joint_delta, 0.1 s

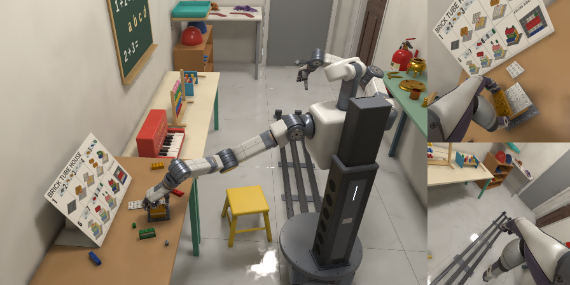R joints 100 22 -74 98 -114 99 -109, 564 -28 233, 0 0 -100, 100 0 0, 96, tips 15 -12 123, 21 106 124, 4 106 125, -13 107 122, -28 104 102. L joints 5 62 128 69 -17 -88 -41, -102 860 52, -1 1 -100, -5 -100 -1, 57, tips 15 -11 124, 23 -84 125, 6 -84 125, -10 -43 56, -22 -42 51. Torso joints 500. Base. Camera -1167 780 1076, 82 -13 -56, -17 -99 -2

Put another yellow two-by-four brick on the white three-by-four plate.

R503495500496500503501500 L499495507487497509499485t503465492i500517498m499518496r500501500l500500500 T499 B500500500
